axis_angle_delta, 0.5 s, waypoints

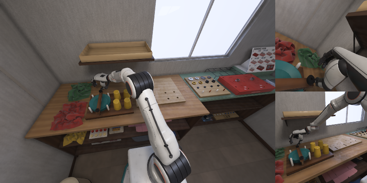R 759 438 977, 22 38 -90, 45 78 44, 47, tips 18 32 176, 34 100 178, 9 100 178, -14 58 94, -30 55 85. Base. Head -8 45. Camera 24 147 1590, 70 -10 -70, -14 -99 0

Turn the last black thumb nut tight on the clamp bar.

position: -1.2 -1.0 -0.2; rotation: 0.21 0.65 -0.73 0.8; gripper: 5.3; thumb: 0.7 -0.5 0.1; index: 0.0 0.0 0.1; middle: 0.0 0.0 0.0; ring: 0.0 0.0 0.0; little: 0.0 0.1 0.0
base: 0.0 0.0 0.0
